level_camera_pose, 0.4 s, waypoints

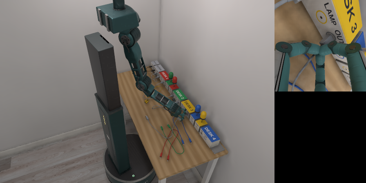R 314 1249 1093, 66 73 20, 64 -39 -66, 0, tips 0 -8 138, 4 2 137, -7 4 137. Base. Camera 1287, -3 67 74, 100 4 0
R579812523566573520564461434000t500500500i500500500m500500500 B500500500

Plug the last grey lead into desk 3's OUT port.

R579812524565573520564461434026t500524477i475485468m527484468
